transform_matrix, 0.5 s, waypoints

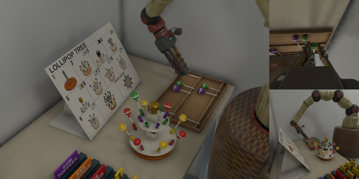R 525 -284 72, -58 -16 -80, 22 -98 4, 26. Base. Camera -51 712 788, 53 -61 -59, -76 -65 0
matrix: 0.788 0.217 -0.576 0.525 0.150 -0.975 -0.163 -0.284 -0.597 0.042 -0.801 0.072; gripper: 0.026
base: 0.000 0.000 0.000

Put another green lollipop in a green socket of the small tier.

matrix: 0.956 -0.037 -0.290 0.484 -0.154 -0.907 -0.393 -0.193 -0.248 0.421 -0.873 0.156; gripper: 0.020
